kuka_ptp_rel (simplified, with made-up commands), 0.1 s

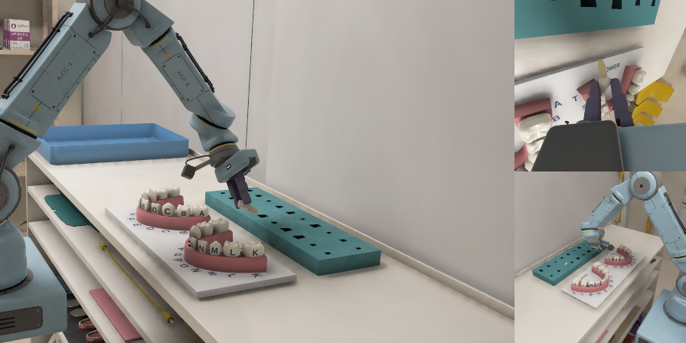R joints -6 30 -1 111 -65 57 16, 548 -69 94, 9 -58 -81, 17 -79 58, 14. Torso joints 495. Base. Camera -87 -1200 471, 50 84 -23, 87 -50 6

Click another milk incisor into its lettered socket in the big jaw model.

PTP_REL {A1 -0.13, A2 -0.62, A3 -0.46, A4 2.71, A5 -2.22, A6 2.25, A7 -8.41}
GRIP(0.0)
